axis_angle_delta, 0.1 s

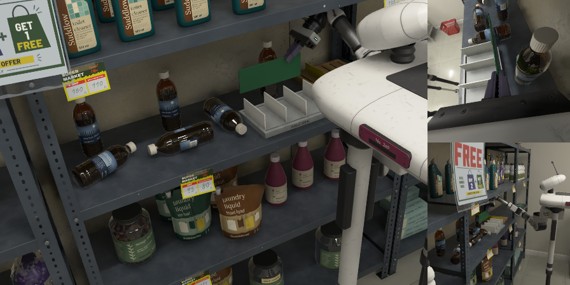R 806 -110 1160, 1 75 -66, 100 -1 1, 3. Base. Camera -581 787 1881, 78 -32 -54, -44 -89 -10

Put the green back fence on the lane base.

position: -0.6 -0.1 -3.6; rotation: -0.33 -0.50 0.80 0.4; gripper: 0.0
base: 0.0 0.0 0.0
